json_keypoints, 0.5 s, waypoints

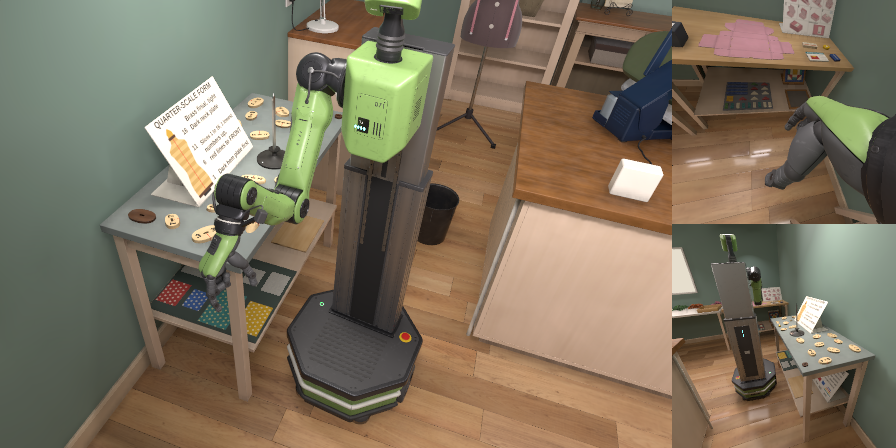R 589 -104 1003, -4 37 -93, 91 -38 -19, 53, tips 15 1 124, 16 93 125, 6 44 75, -10 40 66. Base. Camera 1175 352 1811, -72 -29 -64, -42 91 6
{"arm": {"points": [593.3, -147.8, 1114.8, 555.8, -89.9, 1010.1, 621.7, -117.3, 996.6], "thumb": [15.3, 0.6, 124.1], "index": [15.5, 92.9, 124.9], "middle": [6.0, 43.5, 74.5], "ring": [-10.0, 40.3, 66.2]}, "base": [0.0, 0.0, 0.000]}

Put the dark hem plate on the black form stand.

{"arm": {"points": [575.8, -262.8, 1032.2, 557.9, -184.5, 935.9, 594.3, -241.7, 910.0], "index": [15.6, 93.1, 124.8], "middle": [6.0, 43.5, 74.6], "ring": [-10.0, 40.3, 66.5]}}
